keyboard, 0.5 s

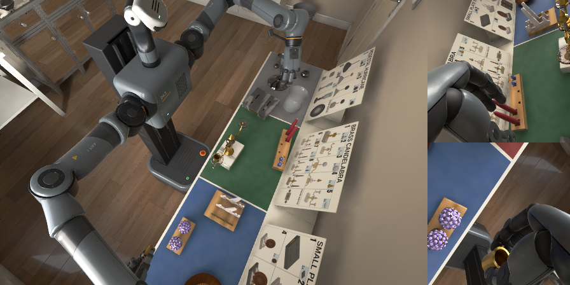R -219 774 -29, 28 49 83, -56 78 -27, 21, tips 17 28 123, 25 65 124, 6 66 124, -13 42 57. L 305 673 659, 5 100 3, -4 -3 100, 39, tips 17 -19 124, 26 -74 125, 6 -75 125, -13 -40 66. Base. Camera 996, 0 89 45, 100 0 0

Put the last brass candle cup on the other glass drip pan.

R> d48 w30 i4 q15 l13 x15
